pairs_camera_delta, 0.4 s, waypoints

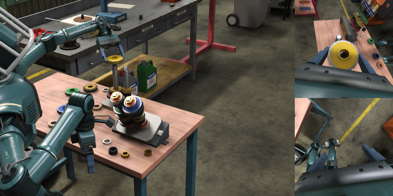R -196 199 1271, 2 89 46, 32 43 -84, 110. L -165 -200 1951, 36 90 -24, -87 24 -42, 88. Base. Camera 985, -2 -89 -46

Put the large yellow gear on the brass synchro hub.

R: position x=-1 y=+0 z=+0 | L: position x=-2 y=+16 z=-3 rotation rx=-0.1 ry=+0.1 rz=-0.1 grip=-10 | base forward=+0 left=+0 turn_left=+0.0
